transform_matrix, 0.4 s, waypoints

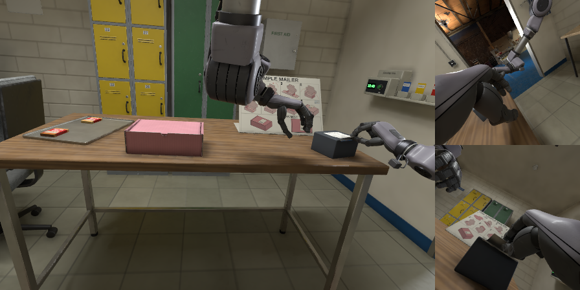R 562 -98 890, 68 59 -44, 33 29 90, 0, tips 15 43 123, 21 54 125, 5 54 125, -12 43 56, -28 40 51. L 424 103 916, -5 -44 -90, -19 89 -42, 40, tips 15 -19 124, 23 -74 126, 5 -74 125, -13 -74 122, -34 -75 110. Base. Camera -318 146 1097, 90 27 -33, 31 -95 6
right matrix: -0.656 0.328 0.679 0.562 0.755 0.288 0.590 -0.098 -0.002 0.900 -0.437 0.890; gripper: 0.000; thumb: 0.015 0.043 0.123; index: 0.021 0.054 0.125; middle: 0.005 0.054 0.125; ring: -0.012 0.043 0.056; little: -0.028 0.040 0.051
left matrix: -0.980 -0.192 -0.052 0.424 -0.151 0.888 -0.435 0.103 0.130 -0.418 -0.899 0.916; gripper: 0.040; thumb: 0.015 -0.019 0.124; index: 0.023 -0.074 0.126; middle: 0.005 -0.074 0.125; ring: -0.013 -0.074 0.122; little: -0.034 -0.075 0.110
base: 0.000 0.000 0.000

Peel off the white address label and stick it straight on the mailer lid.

right matrix: -0.655 0.329 0.680 0.563 0.756 0.289 0.588 -0.098 -0.003 0.899 -0.438 0.934; thumb: 0.016 0.053 0.119; index: 0.020 0.046 0.122; middle: 0.005 0.050 0.122; little: -0.027 0.039 0.051
left matrix: -0.980 -0.192 -0.052 0.424 -0.151 0.887 -0.435 0.102 0.130 -0.419 -0.899 0.916
